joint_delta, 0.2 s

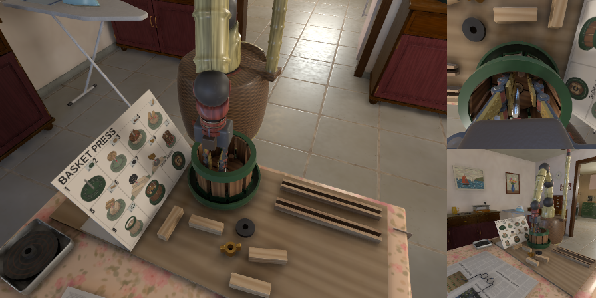R joints -30 7 41 104 0 29 14, 427 230 914, -1 0 -100, 27 -96 0, 24. Torso joints 264. Base. Camera 852 516 1519, -60 -36 -71, -52 86 0

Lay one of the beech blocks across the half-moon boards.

R504461466511508568490518 B500500500
